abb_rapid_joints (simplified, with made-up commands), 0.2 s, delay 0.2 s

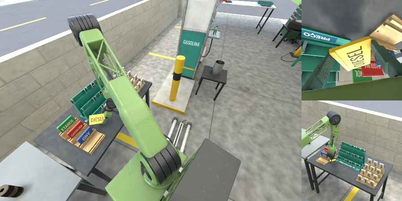R joints 13 58 136 -49 -41 -26, 675 -21 91, 35 43 -83, -84 54 -7, 84. Torso joints 815. Base. Camera -8 136 966, 44 -50 -75, -75 -66 0
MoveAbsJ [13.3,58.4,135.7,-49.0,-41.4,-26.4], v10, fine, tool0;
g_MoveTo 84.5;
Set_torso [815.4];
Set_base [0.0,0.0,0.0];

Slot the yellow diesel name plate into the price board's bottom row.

MoveAbsJ [14.8,55.6,137.8,-52.0,-47.0,-35.7], v150, fine, tool0;
g_MoveTo 76.2;
Set_base [0.0,0.2,0.0];
